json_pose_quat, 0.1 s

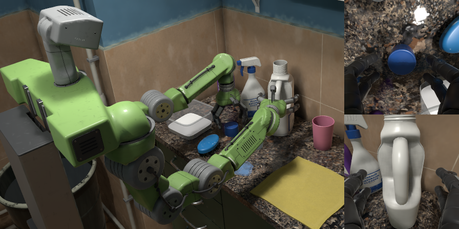R 799 23 1064, 80 56 -23, 57 -82 0, 119, tips 19 -67 147, 18 67 147, -18 70 147, -18 -67 147. L 678 167 967, 2 0 -100, -95 32 -2, 83, tips 18 50 146, 18 -49 147, -18 -49 146, -18 49 146. Camera -253 -1023 1902, 43 75 -50, 82 -56 -14
{"right": {"position": [0.799, 0.023, 1.064], "rotation": [0.186, -0.747, -0.235, -0.594], "gripper": 0.119, "thumb": [0.019, -0.067, 0.147], "index": [0.018, 0.067, 0.147], "middle": [-0.018, 0.070, 0.147], "ring": [-0.018, -0.067, 0.147]}, "left": {"position": [0.678, 0.167, 0.967], "rotation": [0.007, -0.583, 0.812, -0.007], "gripper": 0.083, "thumb": [0.018, 0.050, 0.146], "index": [0.018, -0.049, 0.147], "middle": [-0.018, -0.049, 0.146], "ring": [-0.018, 0.049, 0.146]}}

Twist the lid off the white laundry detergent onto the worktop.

{"right": {"position": [0.762, -0.009, 1.080], "rotation": [0.180, -0.768, -0.244, -0.564], "gripper": 0.118, "thumb": [0.018, -0.068, 0.146], "index": [0.018, 0.067, 0.146], "middle": [-0.018, 0.068, 0.146], "ring": [-0.018, -0.068, 0.147]}, "left": {"position": [0.677, 0.169, 1.001], "rotation": [0.050, -0.582, 0.811, -0.036], "gripper": 0.082, "thumb": [0.019, 0.050, 0.146]}}
